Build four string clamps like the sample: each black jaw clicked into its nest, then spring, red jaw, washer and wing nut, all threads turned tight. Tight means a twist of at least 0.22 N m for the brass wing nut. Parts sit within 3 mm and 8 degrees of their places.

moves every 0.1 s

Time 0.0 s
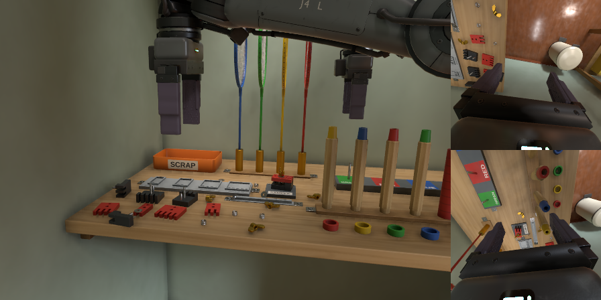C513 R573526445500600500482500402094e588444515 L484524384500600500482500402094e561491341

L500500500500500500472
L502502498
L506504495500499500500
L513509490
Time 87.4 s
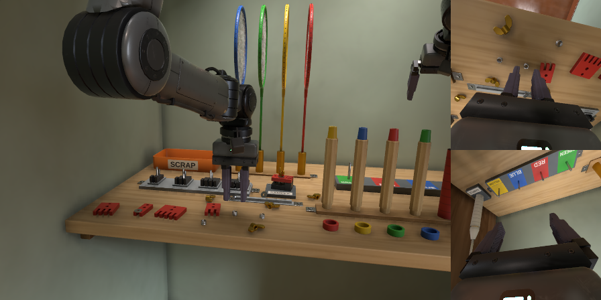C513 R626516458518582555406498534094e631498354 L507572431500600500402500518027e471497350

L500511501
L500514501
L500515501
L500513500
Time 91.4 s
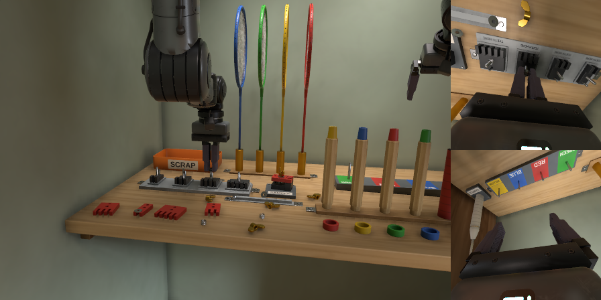C513 R626516458518582555406498534094e631498354 L492568476500600500402500518011e483501387

hold
hold
L500506500
L500512500
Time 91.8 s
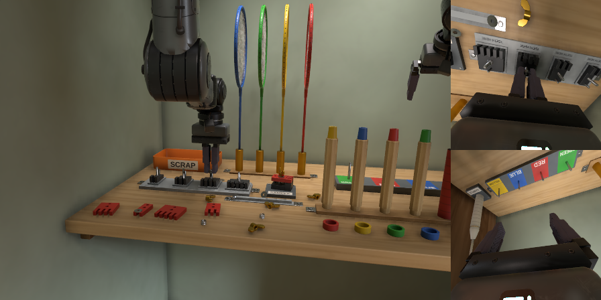C513 R626516458518582555406498534094e631498354 L492571476500600500402500518011e483501388

L500514500
L500512500500500500510
L500507500500500500509
hold
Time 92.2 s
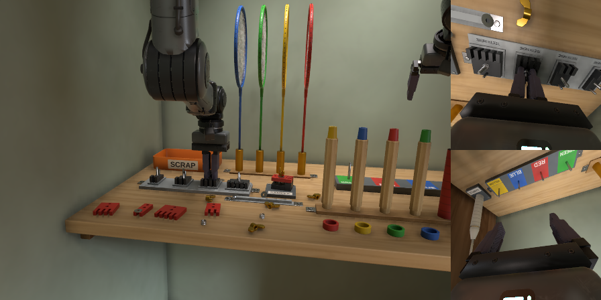C513 R626516458518582555406498534094e631498354 L492575476500600500402500518011e482501389

hold
hold
hold
hold
L500494500
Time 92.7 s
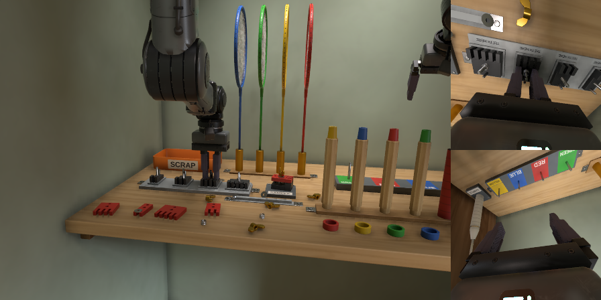C513 R626516458518582555406498534094e631498354 L492575476500600500402500518020e482501389

L500487500
L500480497
L500476491500500500507
L500480479
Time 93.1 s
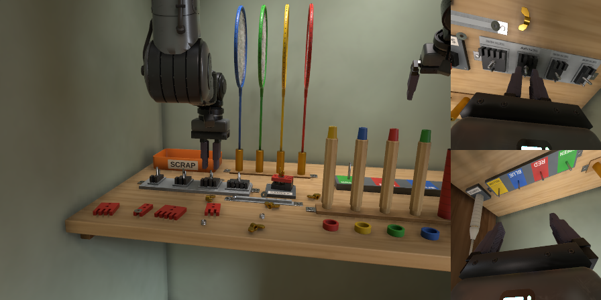C513 R626516458518582555406498534094e631498354 L492565474500600500402500518020e483502385

L500488468
L499499458
L498507450
L499510447
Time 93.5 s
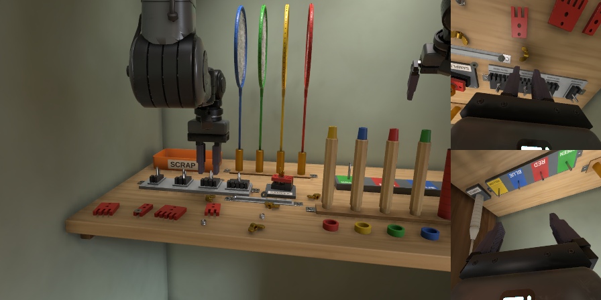C513 R626516458518582554406498534094e631498354 L491565454500600500402500518027e483502367

L499510447
L499510447
L499510448
L499510452
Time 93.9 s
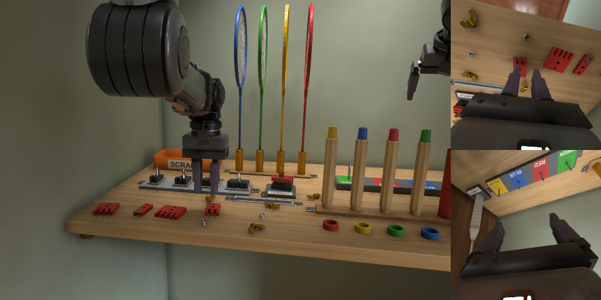C513 R626517458518582554406498534094e631498354 L491569431500600500402500518027e478497346

L499508458
L499506470
L500504481
L500502492
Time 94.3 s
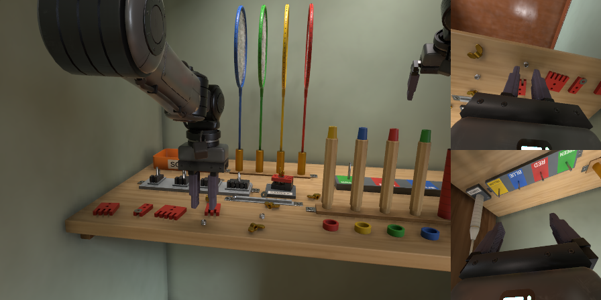C513 R626516458518582554406498534094e631498354 L490572419500600500402500518027e473491334

L500500498
hold
hold
L500503500
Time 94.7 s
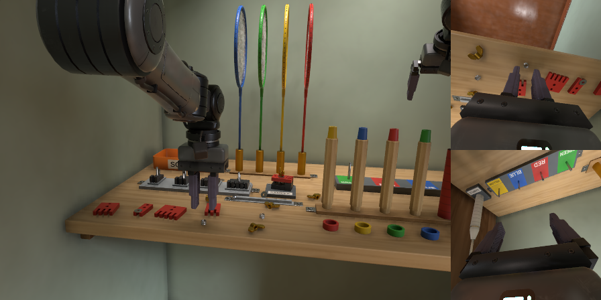C513 R626516458518582555406498534094e631498354 L490572418500600500402500518027e473490334

L500507500
L500512500
L500515500e491503506
L500514500e491503506
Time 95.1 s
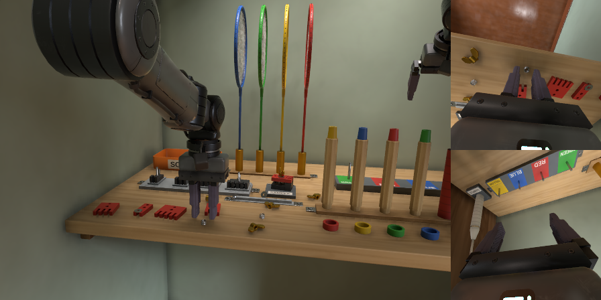C513 R626516458518582554406498534094e630498354 L490577418500600500402500518027e471491336

L499512501e496502505
L500509500e499501503
L502505500e500500501
L500502500
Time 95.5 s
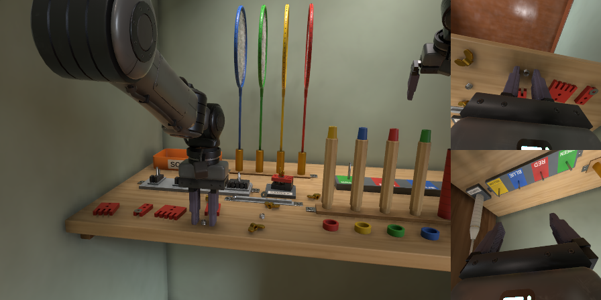C513 R626516458518582555406498534094e631498354 L490581419500600500402500518027e470492337

hold
L500500500
L500500500500500500473
L500500500
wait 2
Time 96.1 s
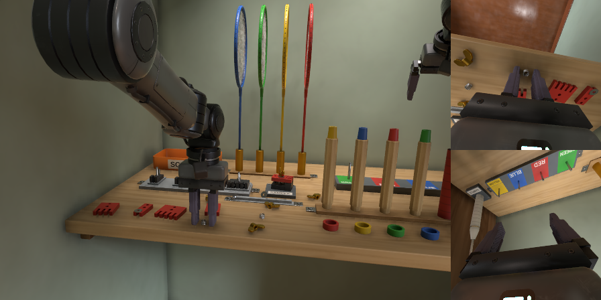C513 R626516458518582555406498534094e631498354 L490581419500600500402500518020e470492337

hold
hold
L500499500
L500495500
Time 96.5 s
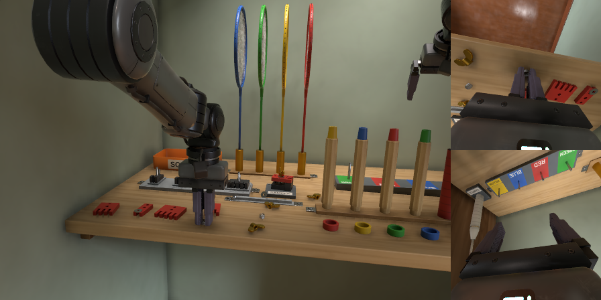C513 R626516458518582555406498534094e631498354 L490580419500600500402500518011e470492337

L500490502
L498486508
L495484517
L492484528
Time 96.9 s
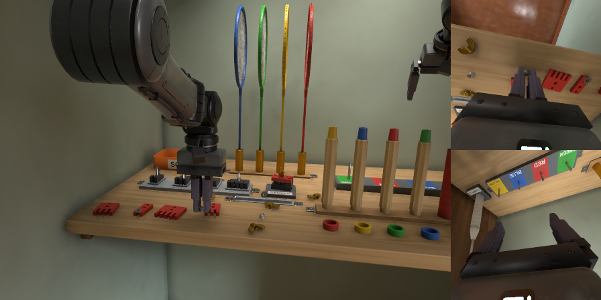C513 R626516458518582554406498534094e631498354 L489574424500600500402500518011e474493338

L490486537
L488490544
L486493546
L486493547
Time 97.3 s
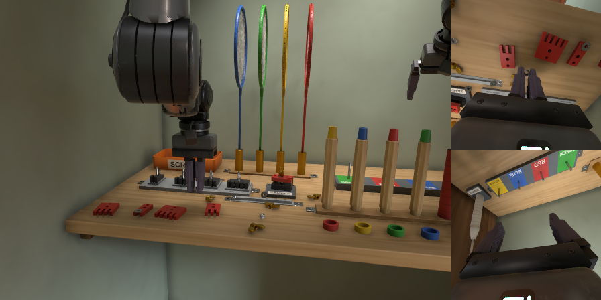C513 R626516458518582555406498534094e631498354 L484570441500600500402500518011e482499352

L486492548
L486492548
L486493547
L486494546
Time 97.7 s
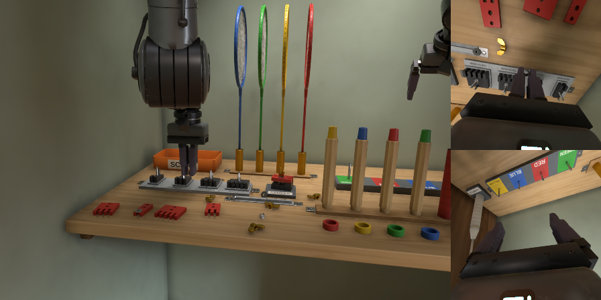C513 R626516458518582555406498534094e631498354 L477567465500600500402500518011e483502373

L487495543
L489497536
L492500527
L495503516
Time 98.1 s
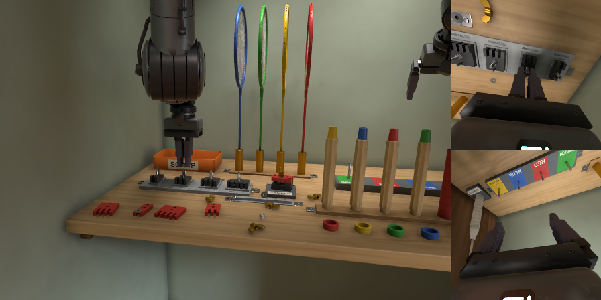C513 R626516458518582555406498534094e631498354 L473566479500600500402500518011e480501389

L498503507
L500502502
hold
hold
hold
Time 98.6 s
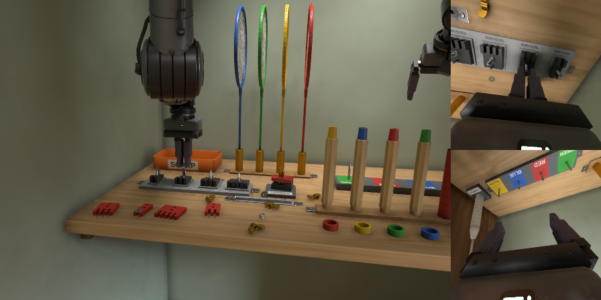C513 R626516458518582555406498534094e631498354 L473567480500600500402500518011e480501391

L500501500
L500503500
L500503500
L500503500
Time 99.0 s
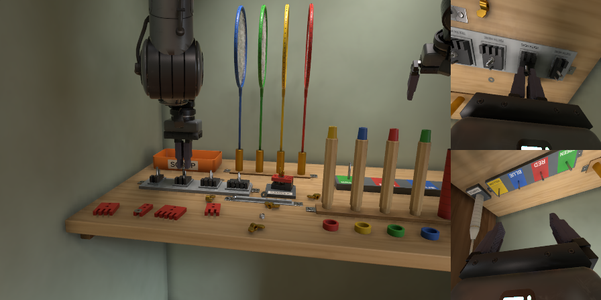C513 R626516458518582555406498534094e631498354 L473568480500600500402500518011e479501392

L500503500
hold
hold
hold
L500506500
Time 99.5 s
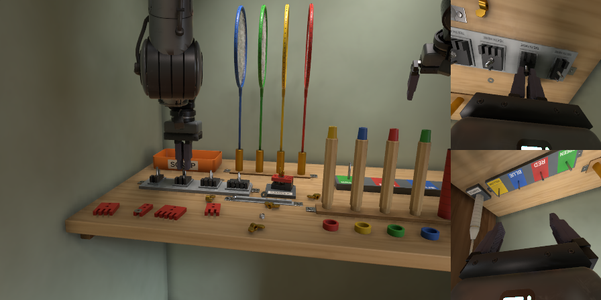C513 R626516458518582555406498534094e631498354 L473569480500600500402500518011e479501392

L500512500
L500514500
L500513500501500500510
L500508500501500500509
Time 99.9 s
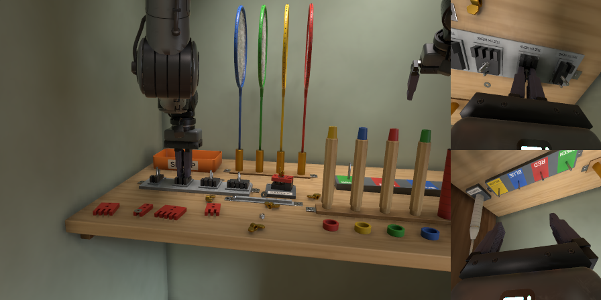C513 R626516458518582555406498534094e631498354 L473574480500600500402500518011e478500392

L500503499500500500500
L500500500
hold
hold
L500499500
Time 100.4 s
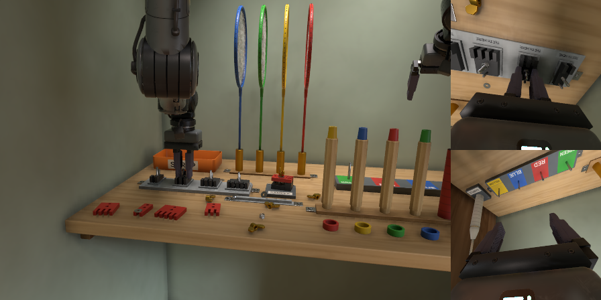C513 R626516458518582555406498534094e631498354 L472575480500600500402500518020e478500392

L500494500
L501487500
L503479497
L507475492500500500507
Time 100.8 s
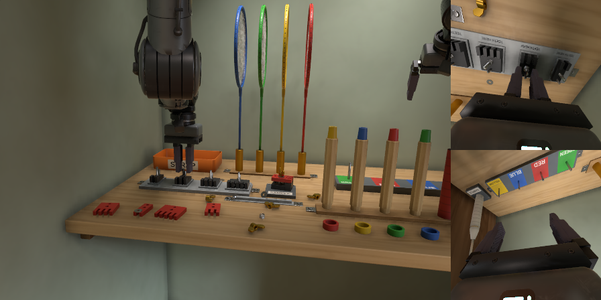C513 R626516458518582555406498534094e631498354 L473569480500600500402500518020e479501391

L515480484
L523488475
L530498467
L535506462
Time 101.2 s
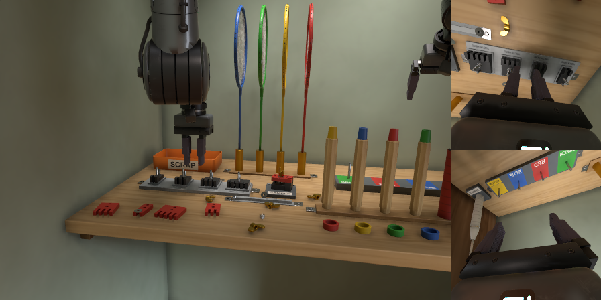C513 R626516458518582555406498534094e631498354 L483563470500600501402500518027e483502379

L537509460
L537508460
L537508461
L537509460
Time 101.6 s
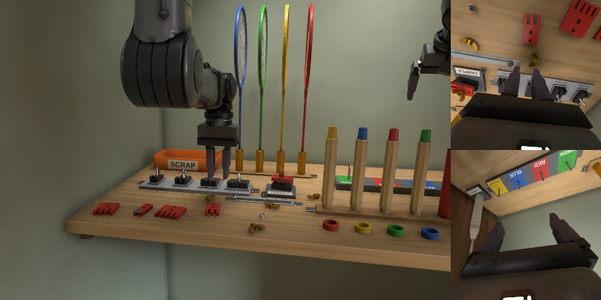C513 R626516458518582554406498534094e631498354 L499567452500600500402500518027e480501364

L537508460
L536508461
L534508464
L530507468
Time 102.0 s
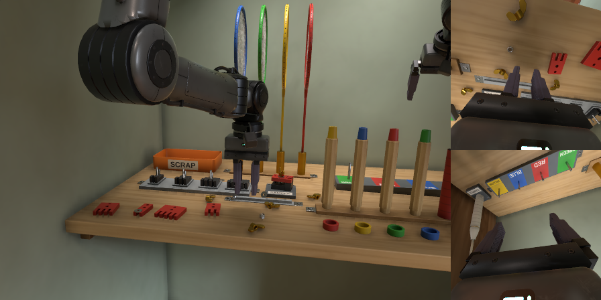C513 R626517458518582554406498534094e631498354 L515570434500600501402500518027e471499357

L522505477
L513503486
L506501494
L502500498
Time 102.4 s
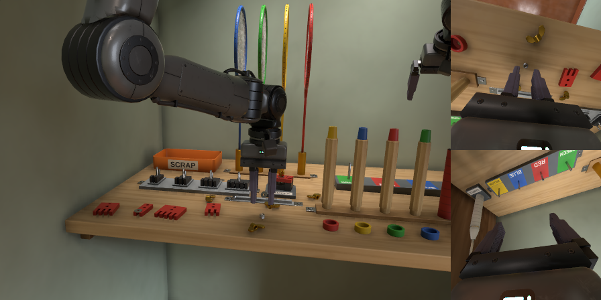C513 R626516458518582555406498534094e631498354 L522572427500600501402500518027e467499357

hold
hold
L500503501
L500507501
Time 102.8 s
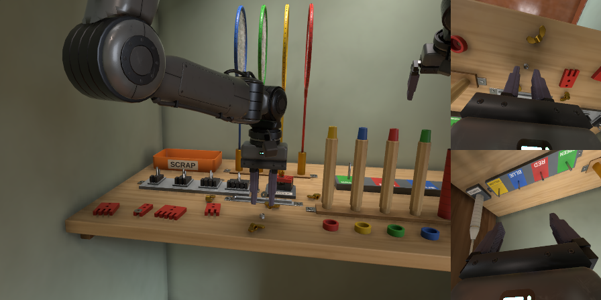C513 R626516458518582555406498534094e631498354 L522573427500600500402500518027e468499357

L500511501
L500514500
L500514500
L500513500
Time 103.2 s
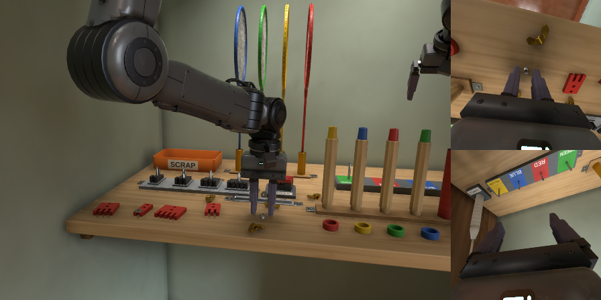C513 R626516458518582555406498534094e631498354 L522579427500600500402500518027e468499358

L500509500
L500505500
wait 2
L500500500500500500473
hold
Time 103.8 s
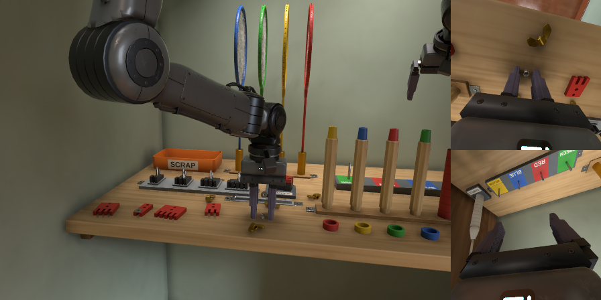C513 R626516458518582555406498534094e631498354 L522581427500600500402500518027e469499359

hold
hold
hold
hold
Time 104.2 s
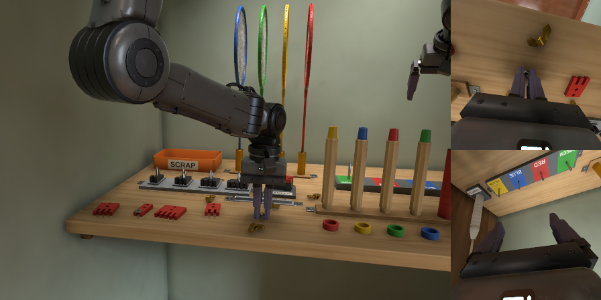C513 R626516458518582555406498534094e631498354 L522581427500600500402500518011e469499359

L500499500
L499494501
L497489503
L490485508
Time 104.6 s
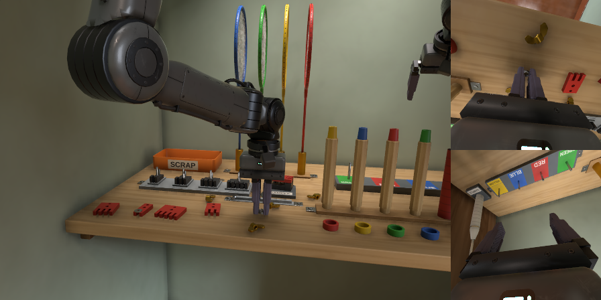C513 R626516458518582555406498534094e631498354 L521577428500600500402500519011e469499358

L482482515
L472485523
L464490530
L459492534
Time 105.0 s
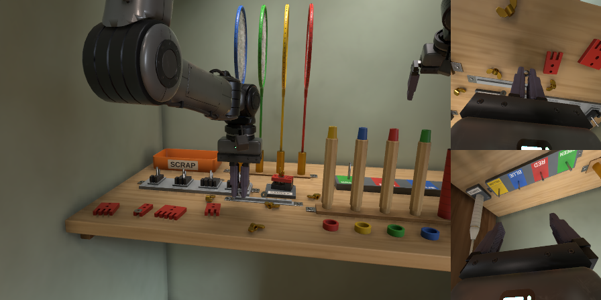C513 R626516458518582555406498534094e631498354 L507571439501600500402500518011e474499356

L457494535
L457495536
L457494536
L457494536
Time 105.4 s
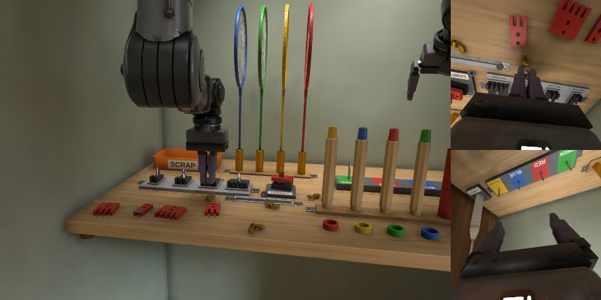C513 R626516458518582555406498534094e631498354 L488569455501600500402500518011e481501364

L457494535
L458494535
L458494535
L457494536
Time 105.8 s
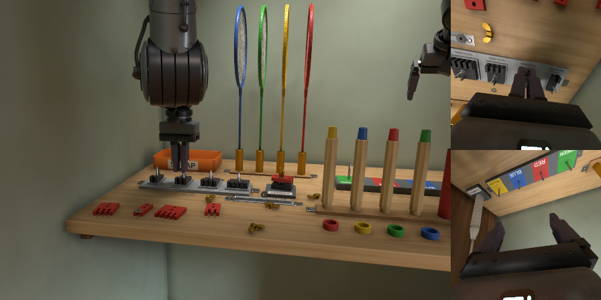C513 R626516458518582555406498534094e631498354 L469567471500600500402500518011e482502380

L458495534
L464497529
L472500523
L483503514
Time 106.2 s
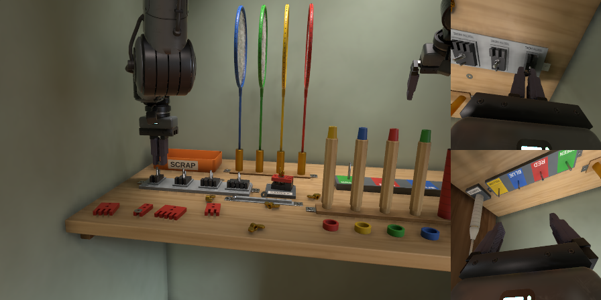C513 R626516458518582555406498534094e631498354 L455566483500600500402500518011e476500395

L491504507
hold
hold
L500500500
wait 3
L500501500
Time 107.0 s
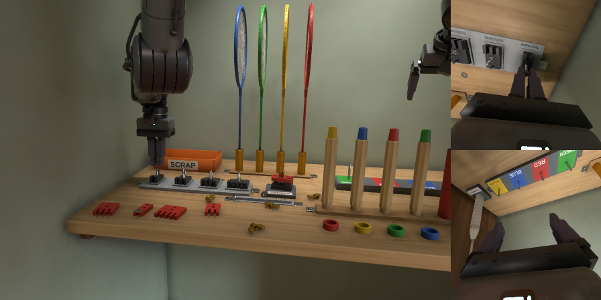C513 R626516458518582555406498534094e631498354 L453567484500600500402500518011e474499397

L500502499
L500503499
L500503500
L500503500
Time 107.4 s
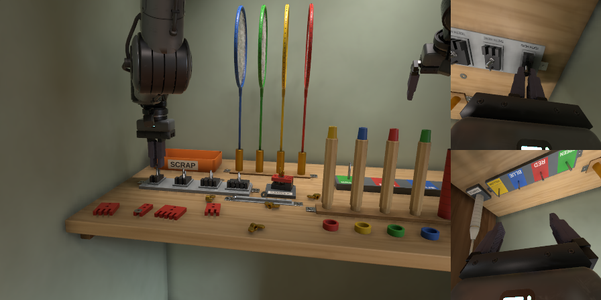C513 R626516458518582555406498534094e631498354 L453568484500600500402500518011e474499397

hold
L500501500
hold
hold
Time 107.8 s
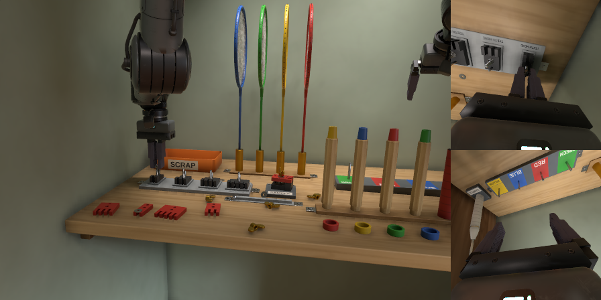C513 R626516458518582555406498534094e631498354 L453569484500600500402500518011e473499398

L500506500
L500512500
L500514500
L500513500500500500510
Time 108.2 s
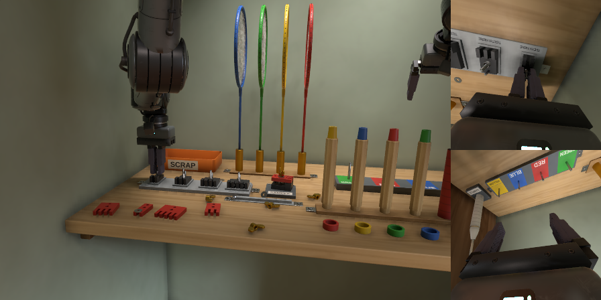C513 R626516458518582555406498534094e631498354 L453574484500600500402500518011e472499398

L500508500500500500509
L500502500
hold
L500499500
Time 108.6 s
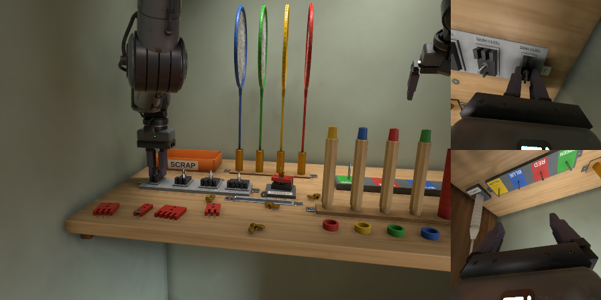C513 R626516458518582555406498534094e631498354 L453575484500600500402500518020e472498399

L500494500
L500488499
L501481497
L503476493500501500540
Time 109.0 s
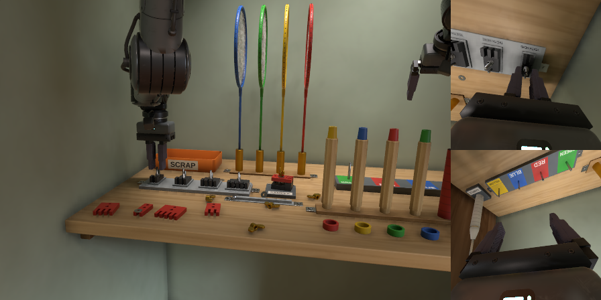C513 R626516458518582555406498534094e631498354 L454568483500600500402500519020e473499397

L506479484499501500540
L509487473499502500540
L513497462500503500540
L516505455500503500540
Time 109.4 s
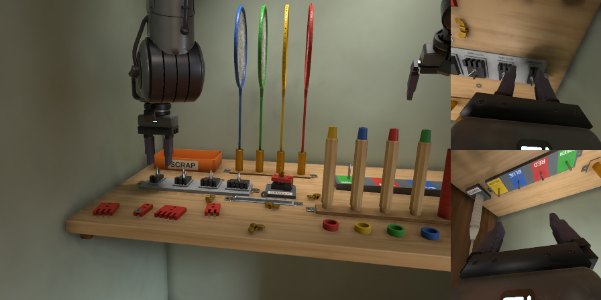C513 R626516458518582555406498534094e631498354 L458564469500600500402500522047e480502386

L517509452500503500530
L517509452500503500500
L517509451499503500500
L517509452499503500500
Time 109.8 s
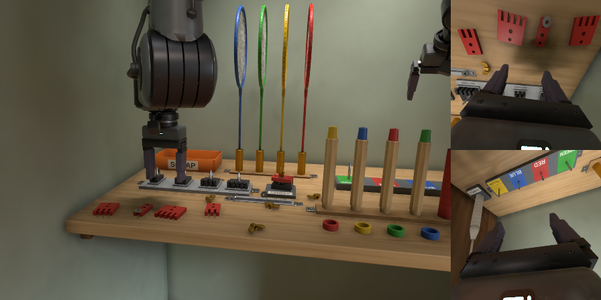C513 R626516458518582554406498534094e631498354 L465567450499600500403500526070e485501364

L516508457500503500500
L513507463500503499500
L509505473
L506503484500501500500
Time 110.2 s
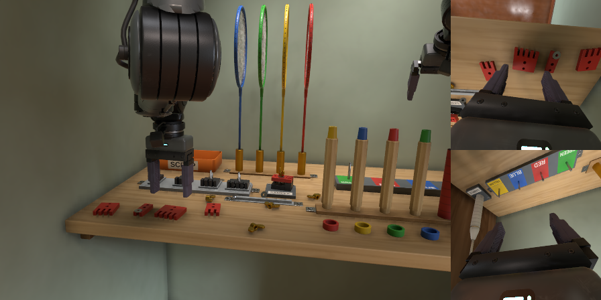C513 R626517458518582554406498534094e631498354 L471570434500600500405500530070e487498348

L503502493
hold
L500500500
hold
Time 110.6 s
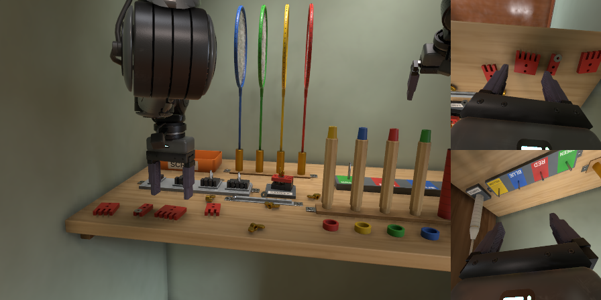C513 R626516458518582555406498534094e631498354 L471570432500600500405500530070e486497346

hold
L499504500
L499508500
L500513500
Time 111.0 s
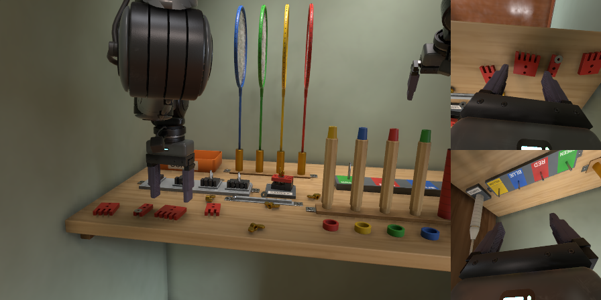C513 R626516458518582555406498534094e631498354 L471573432500600500405500530070e484497346

L500517500
L500517500
L500514500
L500510500
